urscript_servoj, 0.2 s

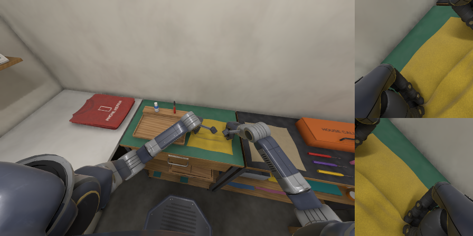R joints 60 43 -82 97 32 -65 19, 521 -204 14, 0 0 -100, 98 20 0, 0, tips 16 27 123, 22 41 122, 5 39 121, -10 40 60, -21 40 55. L joints 3 34 -48 84 5 -75 33, 526 -26 14, 1 0 -100, -97 25 -1, 0, tips 16 -29 123, 23 -42 123, 5 -40 122, -10 -41 58, -22 -40 53. Torso joints 551. Base. Camera 106 14 608, 63 12 -76, 18 -98 0
servoj([1.0505, 0.7562, -1.4351, 1.6975, 0.5642, -1.1356, 0.3305]) # right
rq_move(255) # right
set_thumb([0.016, 0.027, 0.123]) # right
set_index([0.022, 0.041, 0.122]) # right
set_middle([0.005, 0.039, 0.121]) # right
set_ring([-0.010, 0.040, 0.060]) # right
set_little([-0.021, 0.040, 0.055]) # right
servoj([0.0461, 0.5944, -0.8359, 1.4716, 0.0950, -1.3150, 0.5735]) # left
rq_move(255) # left
set_thumb([0.016, -0.029, 0.123]) # left
set_index([0.023, -0.042, 0.123]) # left
set_middle([0.005, -0.040, 0.122]) # left
set_ring([-0.010, -0.041, 0.058]) # left
set_little([-0.022, -0.040, 0.053]) # left
set_torso([0.551])
set_base([0.000, 0.000, 0.0000])

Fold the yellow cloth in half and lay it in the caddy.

servoj([1.0521, 0.7536, -1.4355, 1.6959, 0.5614, -1.1305, 0.3292]) # right
set_thumb([0.018, 0.055, 0.114]) # right
set_index([0.019, 0.033, 0.118]) # right
set_middle([0.005, 0.033, 0.117]) # right
set_ring([-0.010, 0.041, 0.058]) # right
set_little([-0.021, 0.040, 0.053]) # right
servoj([0.0447, 0.5962, -0.8351, 1.4689, 0.0954, -1.3136, 0.5739]) # left
set_thumb([0.018, -0.057, 0.113]) # left
set_index([0.018, -0.033, 0.118]) # left
set_middle([0.004, -0.033, 0.117]) # left
set_ring([-0.010, -0.041, 0.057]) # left
set_little([-0.021, -0.041, 0.051]) # left
set_base([0.000, 0.000, 0.0001])
